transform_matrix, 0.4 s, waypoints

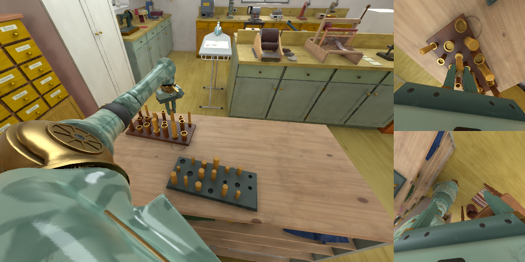R 329 -336 368, 0 1 -100, 0 -100 -1, 110. L 440 588 147, -1 0 -100, -97 23 1, 17. Base. Camera 95 59 613, 50 51 -70, 71 -70 0
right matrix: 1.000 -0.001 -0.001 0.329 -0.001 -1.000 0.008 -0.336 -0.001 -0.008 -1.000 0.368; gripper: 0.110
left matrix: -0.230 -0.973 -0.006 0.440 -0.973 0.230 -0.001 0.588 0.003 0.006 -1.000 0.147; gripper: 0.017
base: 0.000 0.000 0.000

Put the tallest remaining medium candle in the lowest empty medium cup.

right matrix: 1.000 0.000 -0.001 0.329 0.000 -1.000 0.008 -0.336 -0.001 -0.008 -1.000 0.368
left matrix: -0.230 -0.973 -0.007 0.440 -0.973 0.230 -0.003 0.587 0.004 0.006 -1.000 0.138; gripper: 0.000
